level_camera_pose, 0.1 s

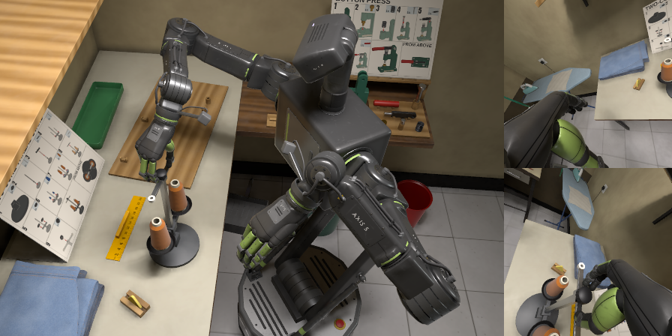R -217 956 822, -1 100 0, -56 0 -83, 42, tips 15 18 124, 24 75 125, 6 76 125, -10 40 66, -21 40 59. L 49 864 547, 0 100 1, 89 0 45, 96, tips 15 12 123, 21 -106 124, 4 -106 125, -13 -107 122, -28 -104 102. Base. Camera 1311, 2 75 66, 100 -2 0
R446739455499600500444500417042t500500500i500500500m500500500r500500500l500500500 L512716387500600501589500545096t500500500i500500500m500500500r500500500l500500500 B500500500

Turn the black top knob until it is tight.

R446739457499600500444500417043
